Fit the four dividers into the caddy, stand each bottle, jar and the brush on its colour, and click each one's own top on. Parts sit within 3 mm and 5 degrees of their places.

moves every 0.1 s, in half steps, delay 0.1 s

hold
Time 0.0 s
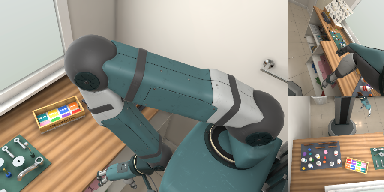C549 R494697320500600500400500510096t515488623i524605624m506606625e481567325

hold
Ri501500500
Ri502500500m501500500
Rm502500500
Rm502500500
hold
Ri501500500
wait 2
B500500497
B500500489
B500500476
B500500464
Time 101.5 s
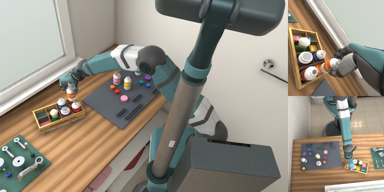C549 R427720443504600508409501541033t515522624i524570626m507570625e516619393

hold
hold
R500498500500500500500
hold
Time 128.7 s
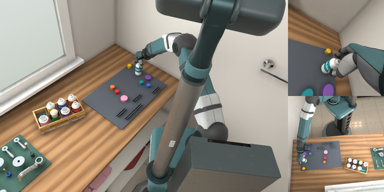C549 R515733518500600500467500594033t515521624i524570626m506569625e551626427

R479392484500496500500
R456396467500492500500
R434414449500486500500
R418444435500482500500
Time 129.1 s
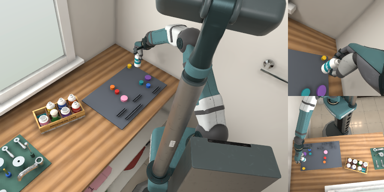C549 R511713514500600500464500593033t515521624i524569626m506569625e552614419

R407472426500480500500
R400492421500480500500
R395498420499478501500
R394498418500478500500
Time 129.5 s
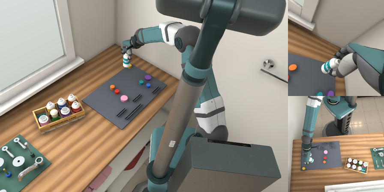C549 R493705500500600501452499588033t515521624i524569626m506569625e547608410

R397500418500478500500
R397498418500478500500
R395498420499478501500
R395498420500478500500
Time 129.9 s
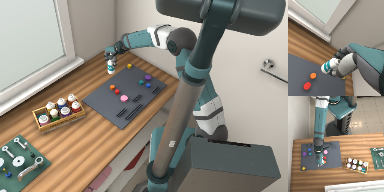C549 R472705484500600501438500579033t515521624i524569626m506569625e539607404

R397500418500478500500
R397500416500478500500
R396500417499478501500
R397500418499480501500
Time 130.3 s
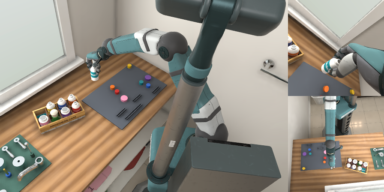C549 R451705468500600500427500568033t515521624i524569626m506569625e531609399

R397500418500480500500
R397498418500480500500
R398500417500480500500
R400500418500482500500
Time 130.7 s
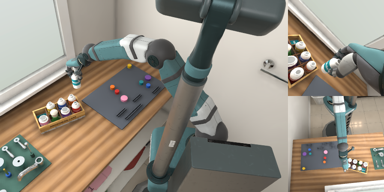C549 R430705452500600500417500556033t515521624i524569626m506569625e522614394

R400498418501482501500
R397500418501482501500
R400506418501482501500
R411520427500484500500
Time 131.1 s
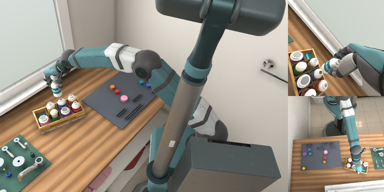C549 R410705436500600500410500544033t515521624i524569626m506569625e511623389

R423534438499488501500
R444552454499492501500
R464560470500494503500
R484550485
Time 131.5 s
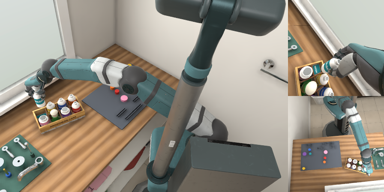C549 R393714423501600500407501536033t515521624i524569626m506569625e500641385

R495532494
R500514497
R501506499500500500500
hold
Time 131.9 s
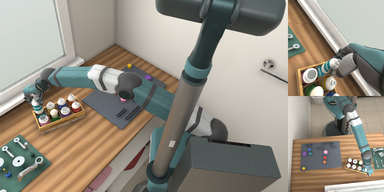C549 R391720421500600500406500535033t515521624i524569626m506569625e499643385

R501500501
hold
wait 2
R501510499
R503524497500502503500
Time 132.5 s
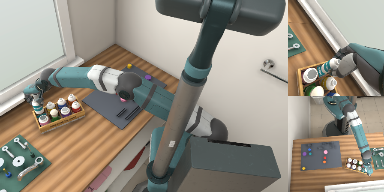C549 R391720422500600500406500535033t515521624i524569626m506569625e499643385

R504538499
R504544499
R501546499
R500540500
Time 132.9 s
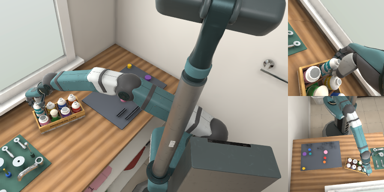C549 R392727421499600500407499536033t515521624i524569626m506569625e499645386

R500528500
R503518500
R500508500
R500502500
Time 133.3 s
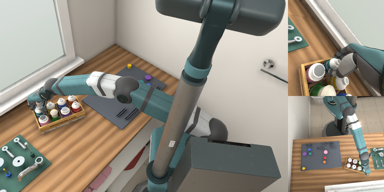C549 R392734421499600500407499536033t515521624i524569626m506569625e498649386

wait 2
Rt501505499i500496499m500497499
R500498500t500501500i500499500m500499500
R501498499t500498500i500502500m500502500
Rt500496500i500505500m500505500
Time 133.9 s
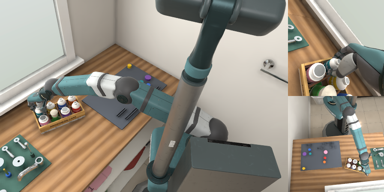C549 R392734421499600500407499536034t516520624i524569626m506569625e498649386

R503498500t500495500i500508500m500507500
R503498500t500496500m500506500
Rt500499500i500503500m500503500
Rt500501500
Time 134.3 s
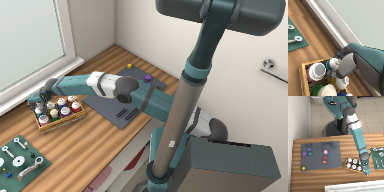C549 R392734421499600500407499536045t515516624i524577626m506576626e498649386

hold
Ri500499500
R500494500
R503470500
R508442503t500497500i500503500m500504500
R533426513500504500500
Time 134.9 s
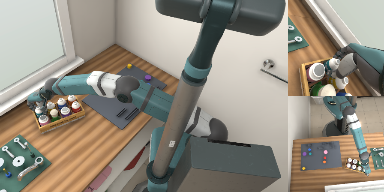C549 R392732421499600500407499536045t515517624i524577626m506577625e498647386

R564428525500506500500
R592454537499510499500m500501500
R609486541499512499500t500499500
R617506547499514499500
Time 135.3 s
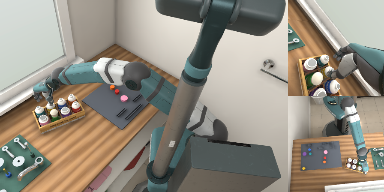C549 R404719426498600500408498540051t515514624i524580626m506581626e506629386

R618508548500514497500
R618508548500516497500
R618508548499516499500
R618508548499518499500
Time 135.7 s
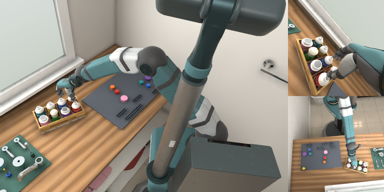C549 R428720435499600500413499549051t515514624i524580626m506581626e517615389

R620508550499518499500
R620508550499518499500
R620508550500520497500
R617508550500520500500
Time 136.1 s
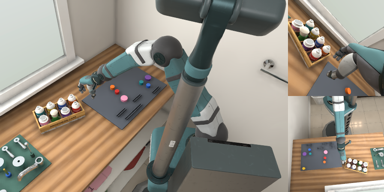C549 R452722444499600500420499560051t515514624i524580626m506581626e528607392

R618508551500522500500
R620508550499522499500
R618510548499524499500
R606524544499522499500
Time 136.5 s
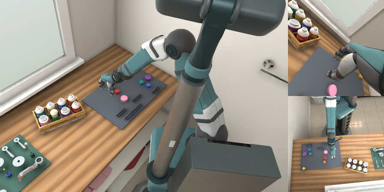C549 R478723454499600500432500573051t515514624i524580626m506581626e540602396

R589540537501518499500
R561558528501512499500
R536566518
R517556509499502499500
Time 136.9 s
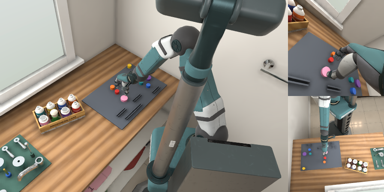C549 R493731460499600500440499580051t515514624i524580626m506581626e542604401

R507536505
R503516500500500500500
R501506499
R500502500
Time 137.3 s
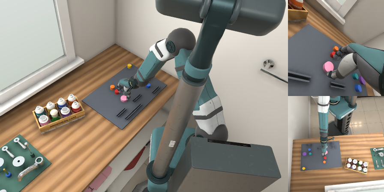C549 R495739461500600500441500581051t515514624i524580626m506581626e540609406

hold
hold
hold
R499514501
R500528503t500505500i500494500m500495500
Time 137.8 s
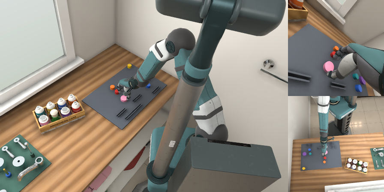C549 R495740461500600500441500581051t515514624i524580626m506581626e540609407

R500534503
R501530501t500505500i500494500m500495500
R501520499t500504500i500493500m500495500
Rt500504500i500493500m500495500
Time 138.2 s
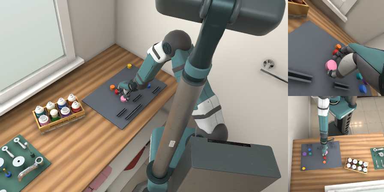C549 R495746461500600500441500581041t515518624i524573626m506575625e537614410

Rt500504500i500493500m500495500
Rt500499500i500499499m500495500
Rm500495500
Rm500497500
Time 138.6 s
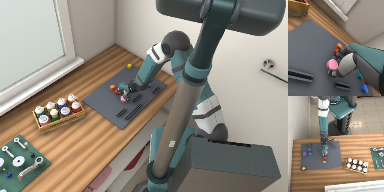C549 R495746461500600500441500581036t515519625i525570626m506570626e537614410

Rt501507499i499494499m500499499
Rt501512498i499492499m500498498
R500496500t500508499i499495500m500500499
R500472500t500508499m500499499
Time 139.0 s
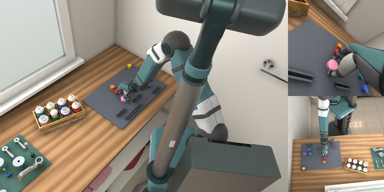C549 R495746461500600500441500581035t515518624i524568625m506569625e537614410

R499442499t501509499i499494499m500498499
R492412494500498500500m500497499
R478398488500494500500
R454402477500490500500t501509499
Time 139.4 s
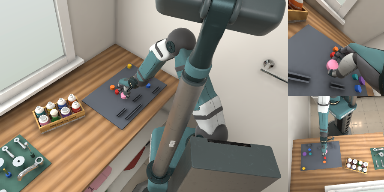C549 R495736461500600500441500581035t515519624i524569626m506569625e541607405

R432418462500484500500i499493498
R411446451500480500500t501510498m500496499
R399470444500476500500
R392490439500476500500t501511498
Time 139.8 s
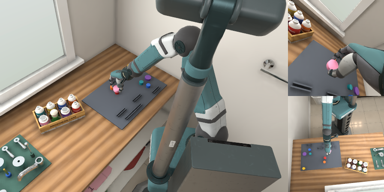C549 R482719455500600500433500574035t515519624i524568626m506569625e542599394

R388498438500476500500t501512498i499492498
R388500438499478501500
R389500436499478501500
R392500437500478500500
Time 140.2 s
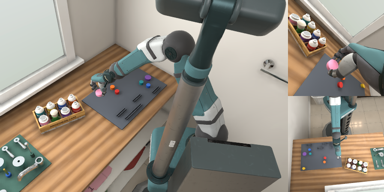C549 R460718443500600500421500561034t514519624i524568626m506569625e533602390

R391500438500480500500
R391500438499480501500
R391500438500482503500
R392500437500482503500
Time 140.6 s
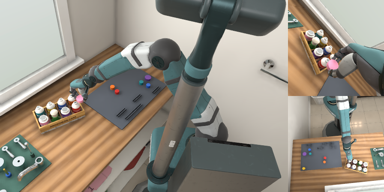C549 R438718431501600500413501549034t514519624i524568626m506569625e523608387

R392500437501482501500
R393502438500484500500
R395504439499486501500
R410508447500488503500
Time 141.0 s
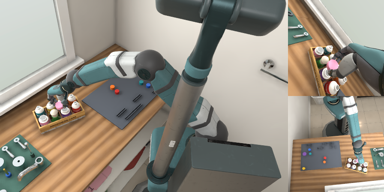C549 R413718417501600500407501537034t514519624i524568626m506569625e510621382

R427512456501490501500
R454514471501494501500
R476514486
R493508495t503512498
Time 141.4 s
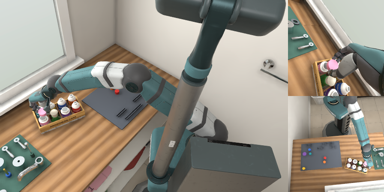C549 R400721410501600500405501531034t514519624i524568626m506569625e504629380

R499504499
R499502499500500500500
hold
hold
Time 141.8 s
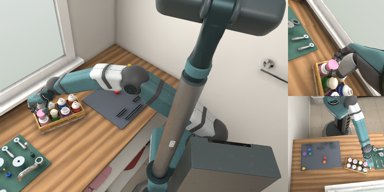C549 R399722409500600500405500531034t516519624i524568626m506569625e503630380

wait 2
R501514499
R501528499
R501530499t500512498m500497500
R500522500
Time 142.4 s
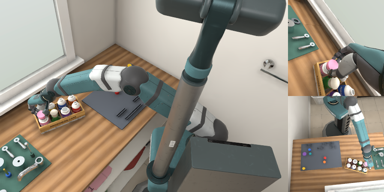C549 R399725409500600500405500531034t516519624i524568626m506569625e502632380

R500518500
R500516500
R500514500
R501510501
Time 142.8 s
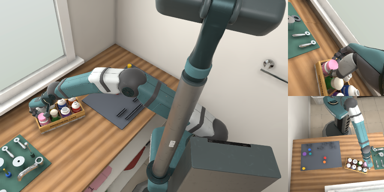C549 R399729409500600500405500531034t514519624i524568626m506569626e501634381

R503506500
hold
R501502499
hold
